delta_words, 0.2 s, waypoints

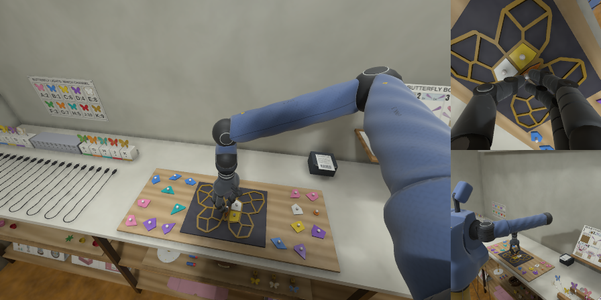R 4 719 532, 0 100 1, -83 1 -56, 1, tips 0 -13 176, 15 13 178, -15 9 177. Head -17 38. Camera 785, 0 62 78, 100 0 0

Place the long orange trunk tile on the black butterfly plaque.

R down 8 tipaway 0 close 1t500502499i500497499m500501501 E504500
